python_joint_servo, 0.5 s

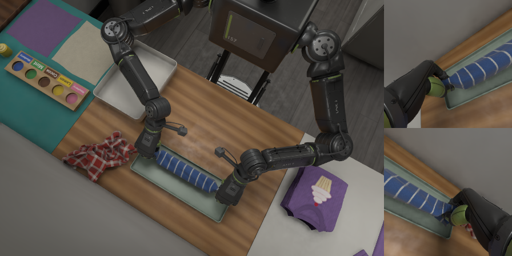R joints 78 34 -88 98 -134 69 -108, 562 -95 879, 0 7 -100, 100 1 0, 0, tips 17 38 124, 21 52 126, 3 47 125, -13 47 122, -27 49 109. L joints 57 43 -59 102 41 -75 53, 558 186 881, 0 -7 -100, -100 -2 0, 0, tips 16 -36 125, 22 -50 126, 6 -50 126, -12 -47 122, -27 -49 109. Torso joints 393. Base. Camera 658 96 1820, -26 -12 -96, -51 86 3
right.servo_j([1.356, 0.588, -1.528, 1.703, -2.342, 1.204, -1.882])
right.gripper.move(0.000)
right.move_thumb(0.017, 0.038, 0.124)
right.move_index(0.021, 0.052, 0.126)
right.move_middle(0.003, 0.047, 0.125)
right.move_ring(-0.013, 0.047, 0.122)
right.move_little(-0.027, 0.049, 0.109)
left.servo_j([0.998, 0.747, -1.033, 1.774, 0.720, -1.306, 0.933])
left.gripper.move(0.000)
left.move_thumb(0.016, -0.036, 0.125)
left.move_index(0.022, -0.050, 0.126)
left.move_middle(0.006, -0.050, 0.126)
left.move_ring(-0.012, -0.047, 0.122)
left.move_little(-0.027, -0.049, 0.109)
torso.move(0.393)
base.move(0.000, 0.000, 0.000)

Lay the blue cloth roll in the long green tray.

right.servo_j([1.317, 0.535, -1.543, 1.554, -2.365, 1.110, -1.928])
right.move_thumb(0.022, 0.080, 0.099)
right.move_index(0.018, 0.025, 0.112)
right.move_middle(0.006, 0.034, 0.118)
right.move_ring(-0.012, 0.047, 0.122)
left.servo_j([0.984, 0.690, -1.056, 1.627, 0.687, -1.206, 0.887])
left.move_thumb(0.021, -0.083, 0.098)
left.move_index(0.017, -0.024, 0.111)
left.move_middle(0.005, -0.036, 0.118)
